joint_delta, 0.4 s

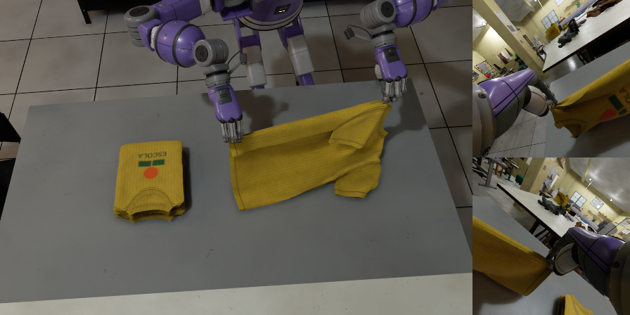R joints 136 72 -86 109 -115 62 -137, 603 -317 212, 25 0 -97, 97 0 25, 0, tips 15 46 121, 20 59 126, 4 55 125, -12 50 122. L joints 132 42 -80 113 51 -83 71, 603 105 212, 26 0 -97, -97 0 -26, 0, tips 14 -51 120, 21 -54 125, 3 -53 124, -12 -49 122. Torso joints 275. Base. Camera 1371 -465 1237, -56 10 -82, 26 96 -6

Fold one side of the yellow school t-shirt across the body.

R482536495552517524510500t506532480i499472486m501488493r500501500 L477518500553526473529501t507473482i498522488m502511494r500500500
